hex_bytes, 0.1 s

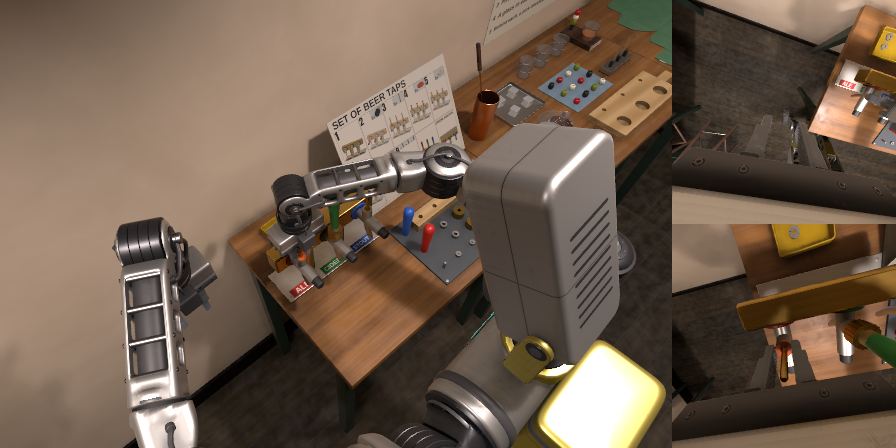R -101 869 520, -1 100 1, 76 0 65, 22. L -253 698 310, 0 100 0, 72 0 70, 34. Base. Camera 1052, -2 82 57, 100 3 0

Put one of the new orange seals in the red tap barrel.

8007FF7DA800800800FFF800800800800800800B1B800800800
